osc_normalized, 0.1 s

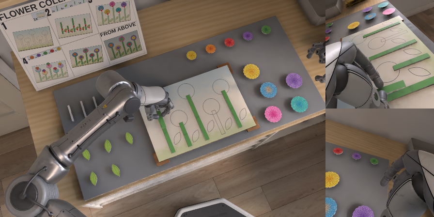R 569 -368 160, 2 28 -96, 100 -9 0, 40, tips 13 12 129, 16 89 130, 7 47 80, -11 44 72. L 558 129 62, -28 -4 -96, -18 98 1, 0, tips 18 -39 123, 19 -61 124, 7 -47 75, -11 -45 66. Base. Camera 250 194 1089, 31 -7 -95, -24 -97 0

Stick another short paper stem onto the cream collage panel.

[0.000, 0.000, 0.000, 0.000, 0.000, 0.000, 0.22, 0.000, 0.000, 0.000, 0.000, 0.000, 0.000, 0.000, 0.000, 0.000, 0.000, 0.000, 0.000, -0.045, -0.134, 0.001, 0.000, 0.000, 0.000, 1.00, 0.000, 0.000, 0.000, 0.000, 0.000, 0.000, 0.000, 0.000, 0.000, 0.000, 0.000, 0.000, 0.000, 0.000, 0.000]
